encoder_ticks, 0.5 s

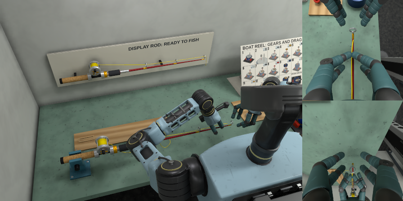R joints 102 78 -107 123 108 -67 -140, 391 -214 119, 0 42 -91, -100 0 0, 35, tips 18 -26 131, 19 26 131, -19 26 131, -19 -26 131. L joints 57 14 -64 105 67 -85 78, 392 -99 113, 0 -47 -88, -100 0 0, 0, tips 19 4 130, 19 -8 130, -19 -27 131, -19 27 131. Torso joints 715. Base. Camera -238 387 995, 69 -19 -70, -26 -97 0
3210,2938,825,3450,3275,1288,454,35,18,-26,131,19,26,131,-19,26,131,-19,-26,131,2695,2209,1324,3246,2811,1077,2940,0,19,4,130,19,-8,130,-19,-27,131,-19,27,131,715,0,0,2048

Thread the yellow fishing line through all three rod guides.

3204,2930,822,3455,3266,1301,465,35,18,-26,131,19,25,131,-19,26,131,-19,-26,131,2719,2124,1296,3167,2790,1094,2955,0,19,1,128,19,0,126,-19,-27,131,-19,27,131,716,0,0,2048
